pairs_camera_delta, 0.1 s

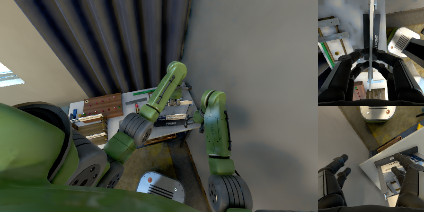R 215 115 715, 0 55 84, -95 -26 17, 104, tips 18 -60 147, 18 60 146, -18 60 146, -18 -60 146. L 90 -22 785, 5 54 84, 7 84 -54, 0, tips 18 7 146, 18 -8 146, -18 -8 146, -18 8 146. Base. Camera 895, 0 -54 -84

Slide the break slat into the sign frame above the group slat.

R: position x=+0 y=+0 z=+0 rotation rx=+0.0 ry=+0.0 rz=+0.0 grip=+1 thumb thumb_x=+0 thumb_y=+0 thumb_z=+0 index index_x=+0 index_y=+0 index_z=+0 middle middle_x=+0 middle_y=+0 middle_z=+0 ring ring_x=+0 ring_y=+0 ring_z=+0 | L: position x=+0 y=+4 z=+6 rotation rx=+0.4 ry=+0.4 rz=-0.3 thumb thumb_x=+0 thumb_y=-15 thumb_z=-8 index index_x=+0 index_y=+23 index_z=-12 middle middle_x=+0 middle_y=+21 middle_z=-11 ring ring_x=+0 ring_y=-21 ring_z=-11 | base forward=+0 left=+0 turn_left=+0.0
